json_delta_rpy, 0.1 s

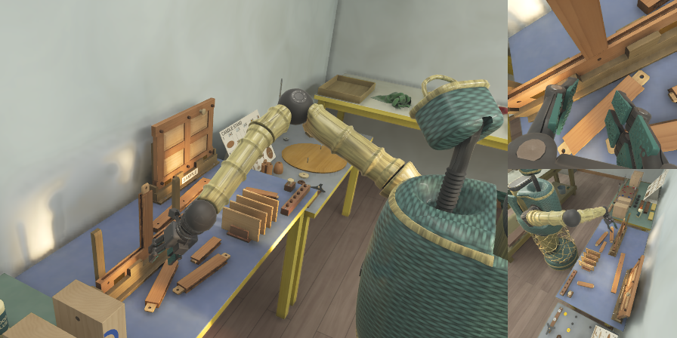R 761 163 112, 57 -1 -82, -58 -71 -39, 51. Base. Camera 88 1049 995, 36 -81 -46, -89 -45 8

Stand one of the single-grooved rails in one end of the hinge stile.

{"arm": {"position": {"x": -1.2, "y": 1.3, "z": -4.6}, "rotation": {"roll": 1.1, "pitch": 3.2, "yaw": -2.2}}}
